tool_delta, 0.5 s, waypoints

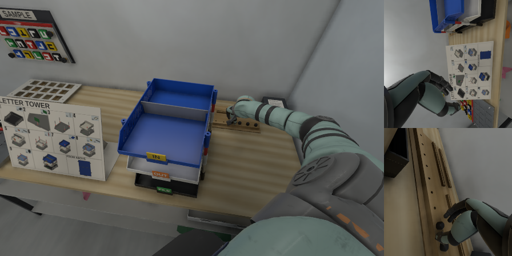R 217 624 635, 24 97 9, -35 0 94, 33, tips 12 16 104, 18 62 105, 4 62 105. L -484 274 194, -68 71 21, -39 -11 -91, 28, tips 13 -19 105, 18 -59 106, 3 -59 105. Base. Head -34 46. Camera 670, 1 73 68, 100 -2 0

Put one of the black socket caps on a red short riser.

R502500506500500500492t500506500i499494500m500495500 L500500500500500500501t500500500i500500499 E500500
